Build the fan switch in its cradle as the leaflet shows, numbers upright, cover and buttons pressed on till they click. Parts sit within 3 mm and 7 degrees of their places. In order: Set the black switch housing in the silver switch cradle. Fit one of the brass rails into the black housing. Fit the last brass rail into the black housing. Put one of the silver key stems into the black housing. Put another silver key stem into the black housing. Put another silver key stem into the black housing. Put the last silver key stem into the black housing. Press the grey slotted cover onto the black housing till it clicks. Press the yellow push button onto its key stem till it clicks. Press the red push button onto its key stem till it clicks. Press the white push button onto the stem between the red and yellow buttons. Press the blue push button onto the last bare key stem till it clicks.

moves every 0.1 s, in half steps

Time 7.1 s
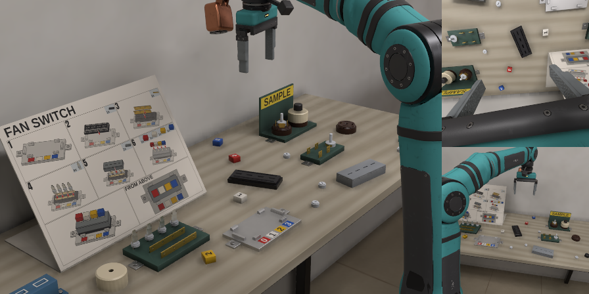C523 R517609618500600500446500416110

R501498497
E490506
E469518
E446532
E437537
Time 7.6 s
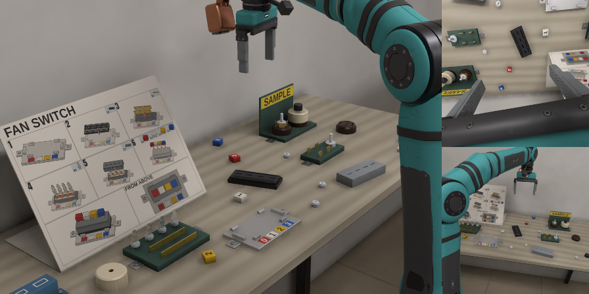C523 R517609618500600500446500416110

E451529
hold
hold
hold
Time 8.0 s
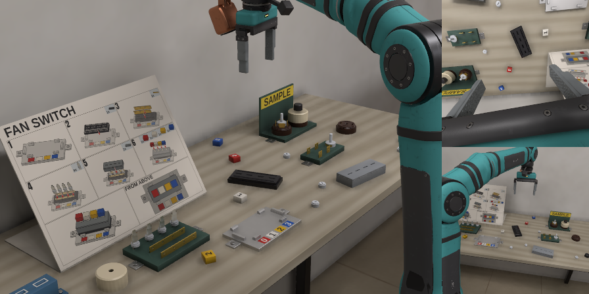C523 R517609618500600500446500416110

hold
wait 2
R500492496503498505460
R497490492506496510460
R498488489512494519460
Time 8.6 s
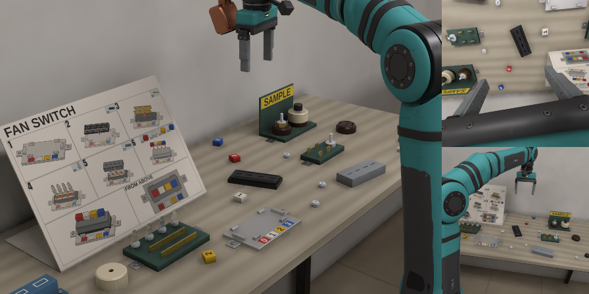C523 R517609618498600501447500415084

R496488486516492525500
R495490484521490534500
R492490484523490538500
R492492482524488542500
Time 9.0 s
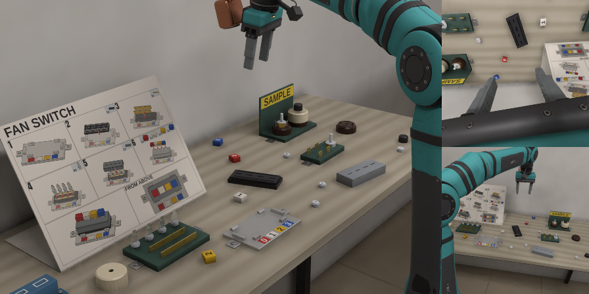C523 R516608616483598509451500413066

R492492482524488544500
R492492481524488544500
R493496481523488544500
R493518481520488546500
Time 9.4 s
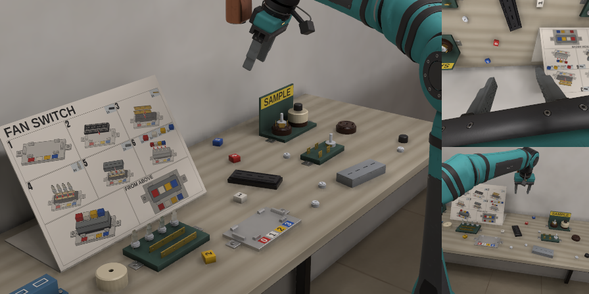C523 R515607614461590519457500410066

R494546483519488544500
R495584485517490536500
R497612488512492528500
R498632490508494518500
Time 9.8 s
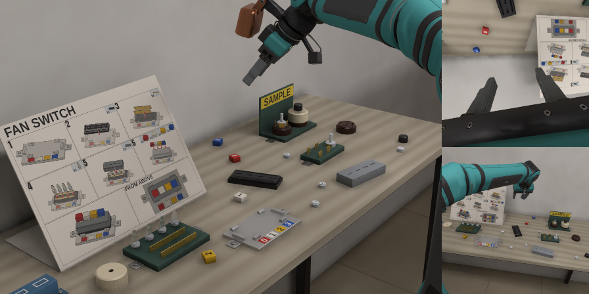C523 R514617612442578524462500407066

R499640492505496513500
R500644494504498509500
R500644496
R502644495501500504500
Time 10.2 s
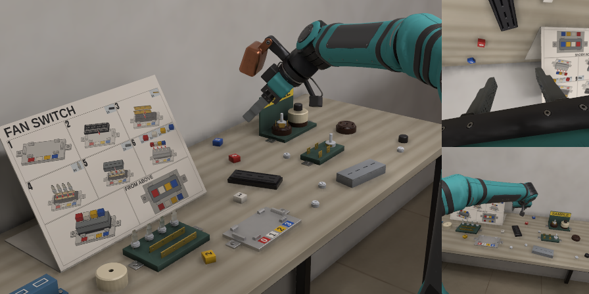C523 R513639611437574524464500407066

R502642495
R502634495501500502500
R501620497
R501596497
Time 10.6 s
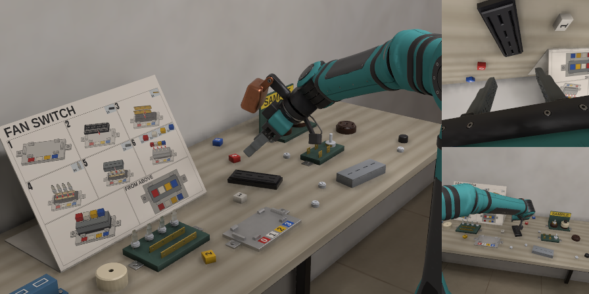C523 R513658611436573524464500407066

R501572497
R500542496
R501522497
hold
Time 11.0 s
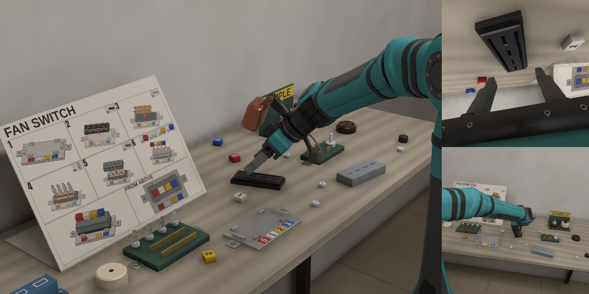C523 R513669611436573525464500407066

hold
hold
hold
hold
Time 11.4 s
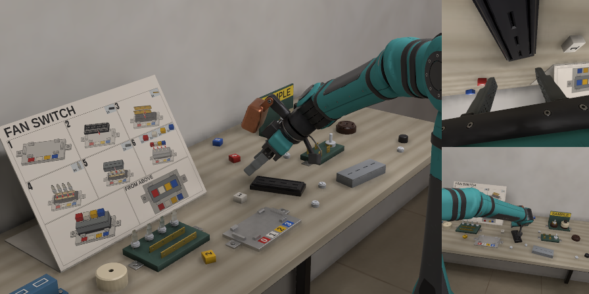C523 R513670611436573524464500407066

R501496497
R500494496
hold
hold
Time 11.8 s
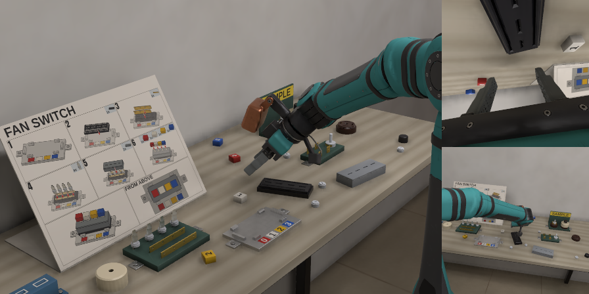C523 R513669611436573524464500407066

hold
hold
R508480493
R517464487
R542456469502498499500
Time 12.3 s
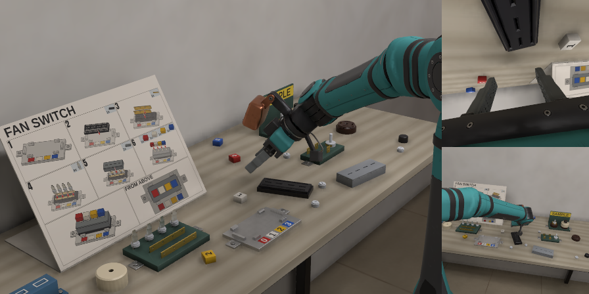C523 R514668610436573524464500407066

R567462451
R585482437
R590506434499498498500
R571526450
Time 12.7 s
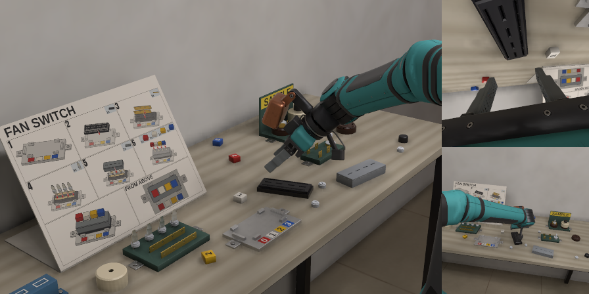C523 R527664601436573524465500406066

R545538466
R522534483
hold
hold
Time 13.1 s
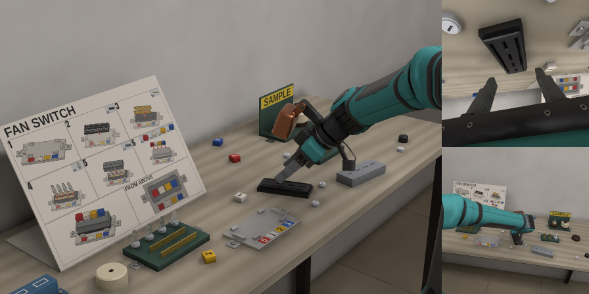C523 R531669599436573524465500406066

hold
hold
R501508497
R502520499
R502536499
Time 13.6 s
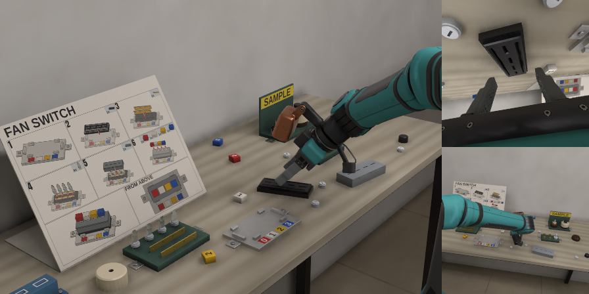C523 R531671598436573524465500406066

R502542499
R502538499
R501528497
R501516497
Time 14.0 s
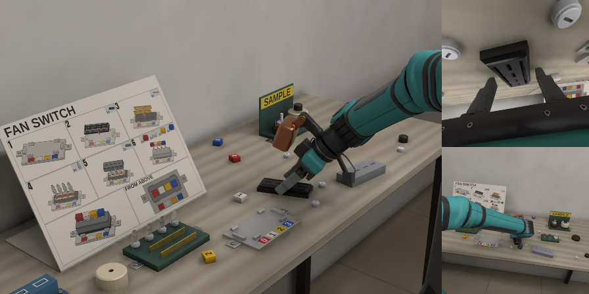C523 R531677599436573524465500406066

hold
hold
R501498497500500500460
R501498497500500500460
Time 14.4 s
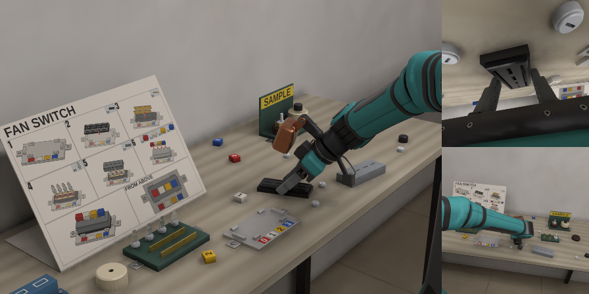C523 R531678598436573524465500406049

R501498497500500500460
R499498498500500500490
R499494498500500500490
R499478498500500500490
R500456496500498500500
R496428484500490500500
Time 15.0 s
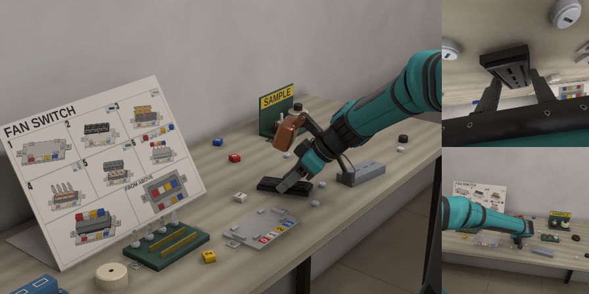C523 R531676599436573523466500406049

R492408471500480500500
R484416455500468500500
R477438442500456500500
R473466433501450502500
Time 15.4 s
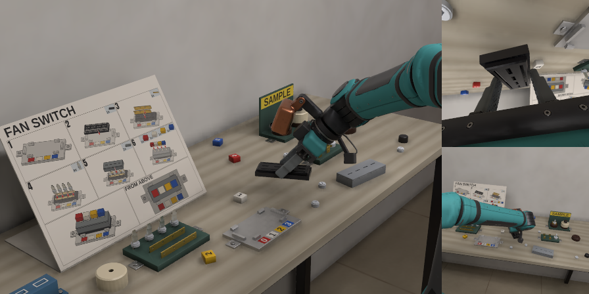C523 R529665594435574517475500403049

R472484428500446502500
R473494427500444502500
R474496426498444500500
R473498426498444500500
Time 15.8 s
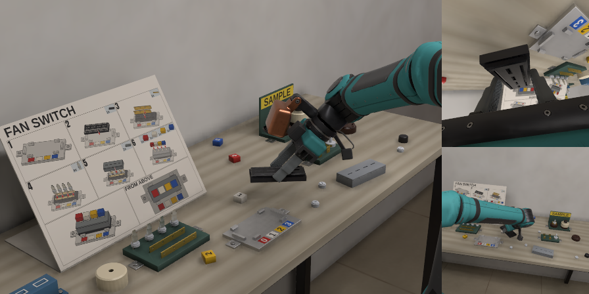C523 R525662583432573496506501400049

R473498424498444500500
R472498424500442500500
R475498425500442500500
R474498426500444500500
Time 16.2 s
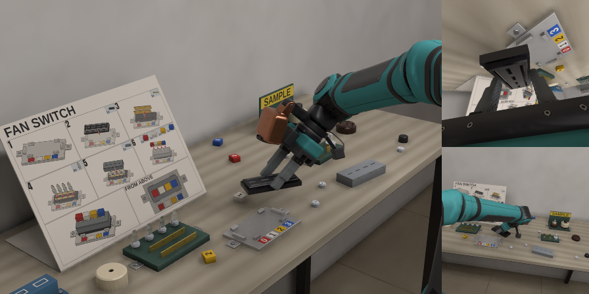C523 R520662572437574477535501406049

R474498426497444501500
R472500426497444501500
R474506427499444502500
R477524433500448500500
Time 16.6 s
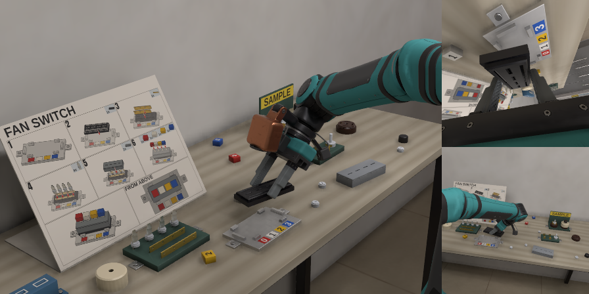C523 R516662561446574459560500420049

R480542440500454500500
R487554457500468500500
R493554473
R498540489
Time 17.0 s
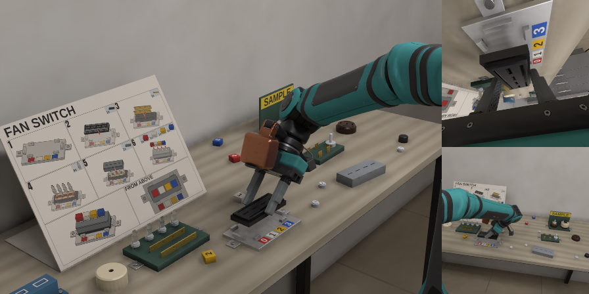C523 R513669554455574449575500434049

hold
R502508499500498500500
hold
hold
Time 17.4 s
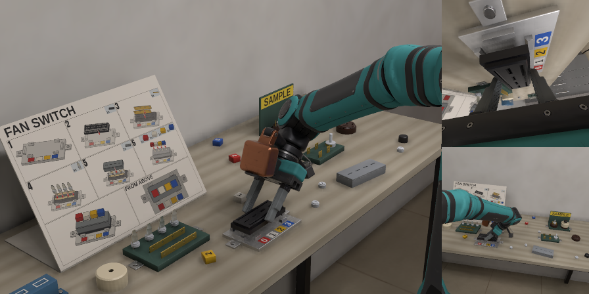C523 R513672553456574449576500435049

hold
R502502499
R500506500
R501510502
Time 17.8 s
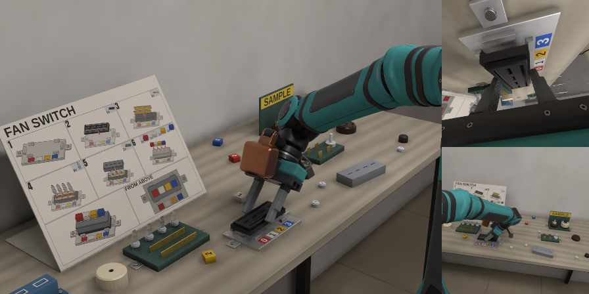C523 R513673553456574449576500435049

R501512502
R500512500
R502512499
R500510497
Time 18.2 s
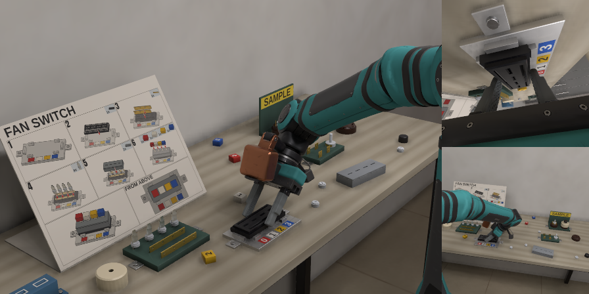C523 R513675554456574449576500435049

hold
hold
R502500499
R502500499500500500500
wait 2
R500500497500500500511
hold
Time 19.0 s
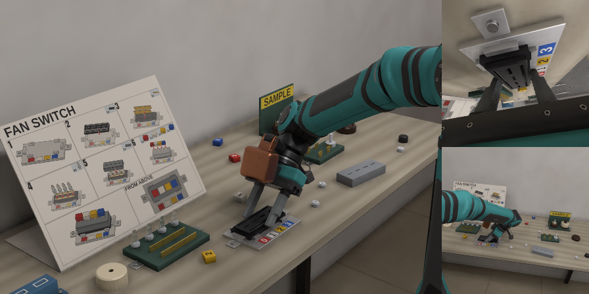C523 R514676554456573448576500435057

hold
hold
R502490499
R502478499
R496458495
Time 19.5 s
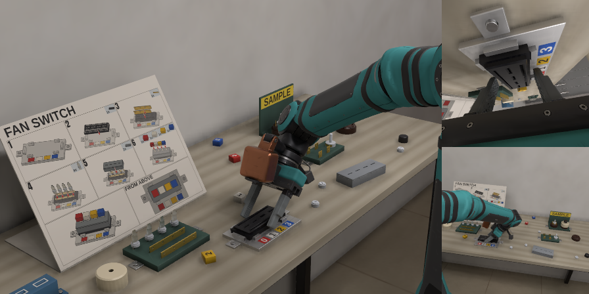C523 R513676554456573448576500435060

R487440490
R463432479500500500460
R432436461500500500460
R402450441500500500460
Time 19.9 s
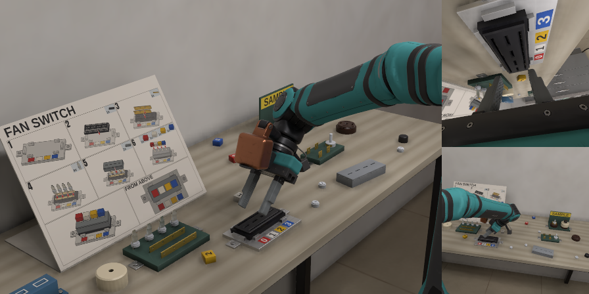C523 R509667551456574448576500435032

R382470430500500500481
R371484423
R366494422
R371502426
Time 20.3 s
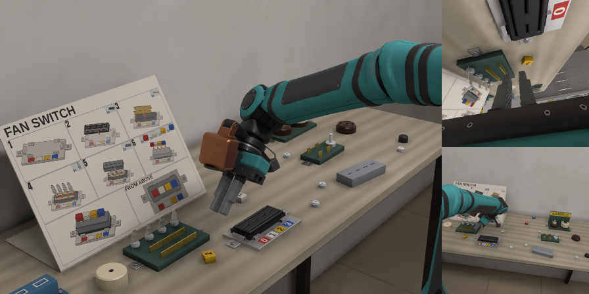C523 R493663542457574448576499435013

R381512431
R404522442
R434532459
R462532474
